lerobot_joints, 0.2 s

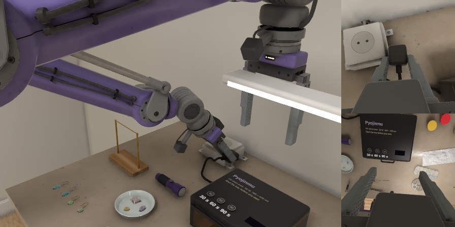R joints 7 22 70 1 80 -7, 521 -240 294, 0 0 -100, 0 -100 0, 80. L joints -16 42 109 -9 43 11, 701 -19 61, 61 -10 -79, -15 -99 1, 35. Torso joints 239. Camera 69 -504 550, 59 69 -42, 75 -66 0
{"right_j1.pos": 6.9, "right_j2.pos": 22.1, "right_j3.pos": 69.9, "right_j4.pos": 1.2, "right_j5.pos": 80.4, "right_j6.pos": -6.9, "right_grip.pos": 100, "left_j1.pos": -15.9, "left_j2.pos": 42.1, "left_j3.pos": 108.6, "left_j4.pos": -9.1, "left_j5.pos": 43.0, "left_j6.pos": 11.0, "left_grip.pos": 44, "t1.pos": 238.7}

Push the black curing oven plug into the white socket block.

{"right_j1.pos": 6.8, "right_j2.pos": 22.1, "right_j3.pos": 69.9, "right_j4.pos": 1.2, "right_j5.pos": 80.4, "right_j6.pos": -6.9, "right_grip.pos": 100, "left_j1.pos": -16.1, "left_j2.pos": 39.7, "left_j3.pos": 104.2, "left_j4.pos": -11.2, "left_j5.pos": 43.1, "left_j6.pos": 13.5, "left_grip.pos": 31, "t1.pos": 238.8}
